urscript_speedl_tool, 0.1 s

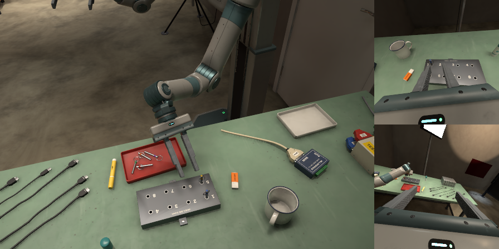R -484 388 1096, 10 22 -97, -98 -13 -13, 128. L -27 677 479, 35 62 -70, -90 2 -44, 38. Camera 786, -3 71 71, 100 5 0

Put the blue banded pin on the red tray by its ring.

speedl(in_tool([0.000, 0.000, 0.000, 0.00, 0.00, 0.00]), a=5) # right
rq_move(0) # right
speedl(in_tool([0.045, -0.034, 0.056, 0.19, 0.10, -0.12]), a=5) # left
rq_move(178) # left
